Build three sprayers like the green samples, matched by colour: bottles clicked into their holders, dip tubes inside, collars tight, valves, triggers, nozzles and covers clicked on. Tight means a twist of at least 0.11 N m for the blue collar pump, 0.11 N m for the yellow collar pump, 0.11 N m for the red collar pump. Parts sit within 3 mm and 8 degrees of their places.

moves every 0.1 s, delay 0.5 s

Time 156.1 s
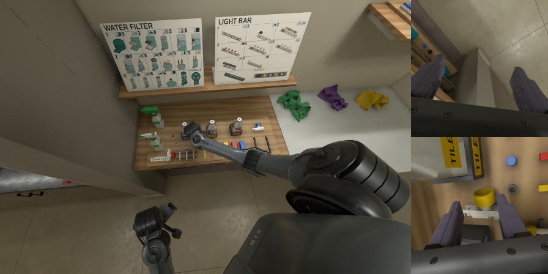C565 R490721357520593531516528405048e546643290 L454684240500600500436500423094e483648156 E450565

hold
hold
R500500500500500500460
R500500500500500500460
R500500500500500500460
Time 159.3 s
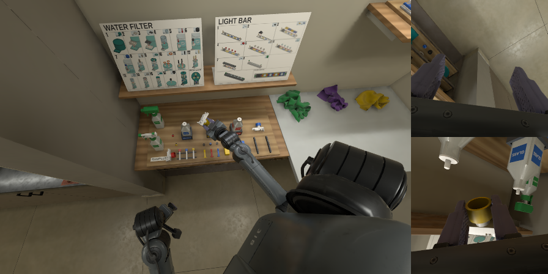C565 R499680362444538574430527433034e576646246 L453684240500600500436500423094e483648157 E450565

R500501500500500500500
R500500500
hold
R500501500
R500506500
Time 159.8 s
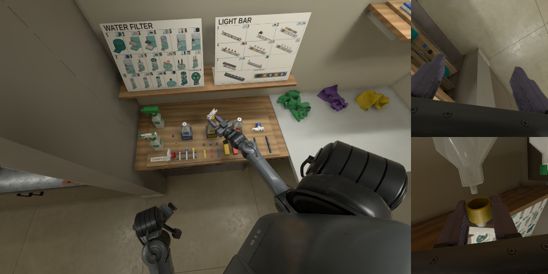C565 R505687371438517577422500438034e574647252 L454684240500600500436500423094e483648156 E450565

R500512501
R500514500
R501513499
R502508498
R502504498
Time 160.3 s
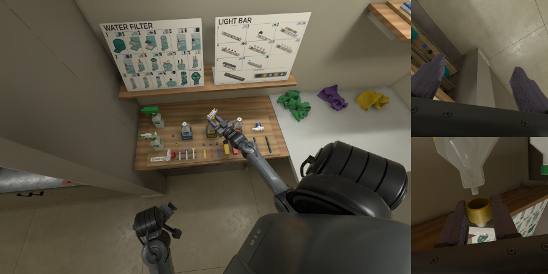C565 R505688371438517577422500437034e575647253 L453684240500600500436500423094e483648156 E450565

R501503498
R501504499500500501500
R501503500503500503500
R501502500507500505500
R500501500509501507500
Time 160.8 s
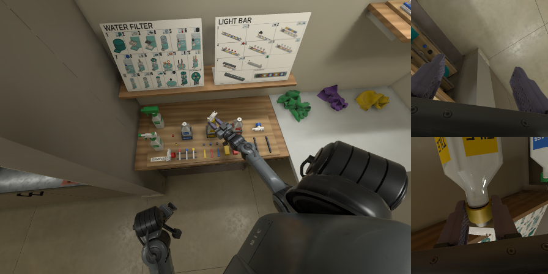C565 R506694371438517577422500437034e574647254 L454684240500600500436500423094e483648156 E450565

R501502500508500507500
R500501500505500504500
hold
hold
R501501500500500500511
